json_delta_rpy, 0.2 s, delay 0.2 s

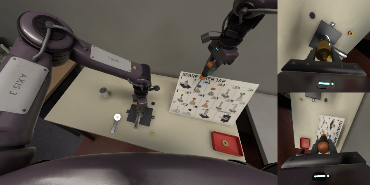R 501 -323 383, 0 0 -100, 100 2 0, 29. L 446 -14 138, 0 0 -100, -98 -20 0, 46. Base. Head 0 55. Camera 130 -3 734, 57 0 -82, 0 -100 0

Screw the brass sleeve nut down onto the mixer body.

{"right": {"grip": 0.00}, "left": {"rotation": {"roll": 0.0, "pitch": 0.0, "yaw": -25.2}, "grip": 0.32}}
